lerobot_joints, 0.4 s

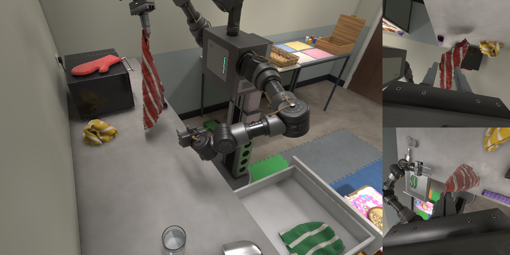R joints 146 -3 -116 56 -70 73 136, 507 25 1456, 0 39 -92, 45 -82 -35, 2. L joints 97 73 -114 102 -19 57 57, 469 312 1115, 0 -95 -31, 100 0 0, 40. Torso joints 807. Camera 766 1016 1739, -33 -70 -63, -90 43 0
{"right_j1.pos": 146.3, "right_j2.pos": -3.3, "right_j3.pos": -116.1, "right_j4.pos": 56.1, "right_j5.pos": -70.0, "right_j6.pos": 73.5, "right_j7.pos": 136.1, "right_grip.pos": 2, "left_j1.pos": 97.1, "left_j2.pos": 73.5, "left_j3.pos": -114.3, "left_j4.pos": 101.6, "left_j5.pos": -19.4, "left_j6.pos": 56.8, "left_j7.pos": 57.1, "left_grip.pos": 36, "t1.pos": 807.3}

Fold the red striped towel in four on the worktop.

{"right_j1.pos": 146.1, "right_j2.pos": -5.4, "right_j3.pos": -118.2, "right_j4.pos": 52.6, "right_j5.pos": -73.3, "right_j6.pos": 75.4, "right_j7.pos": 144.1, "right_grip.pos": 1, "left_j1.pos": 97.0, "left_j2.pos": 73.5, "left_j3.pos": -114.4, "left_j4.pos": 101.5, "left_j5.pos": -19.3, "left_j6.pos": 56.9, "left_j7.pos": 57.0, "left_grip.pos": 36, "t1.pos": 807.9}
